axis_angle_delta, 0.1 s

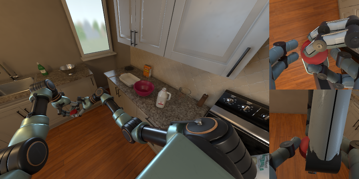R 683 37 293, 29 86 -42, 95 -20 25, 34, tips 0 -30 145, 12 16 145, -12 25 147. L 685 39 290, 2 -19 -98, -29 -94 17, 53, tips 0 36 146, 12 -34 147, -12 -34 146. Camera 124 -54 797, 61 -48 -63, -62 -78 0

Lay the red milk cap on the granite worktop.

right position: 0.0 0.0 0.0; gripper: 1.7; thumb: 0.0 1.0 -0.2; index: 0.0 -0.4 -0.1; middle: 0.0 -1.2 -0.3
left position: 0.0 0.2 0.7; rotation: 0.97 0.25 -0.08 0.1; gripper: 5.2; thumb: 0.0 0.0 -0.1; index: 0.0 0.0 0.0; middle: 0.0 0.0 0.0
